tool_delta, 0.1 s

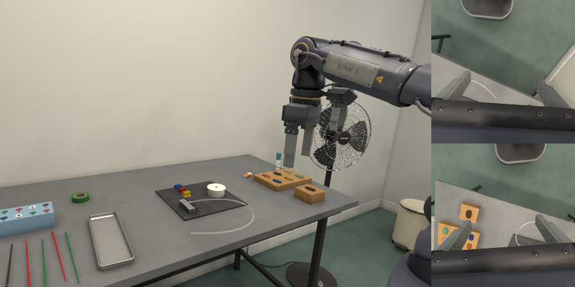R 409 147 928, 0 100 0, -56 0 -83, 110. L 201 178 634, 0 100 0, -56 0 -83, 110. Base. Camera 1309, 2 25 97, 100 -6 0

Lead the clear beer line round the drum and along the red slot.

R500500482500500500500 L500500482500500500500
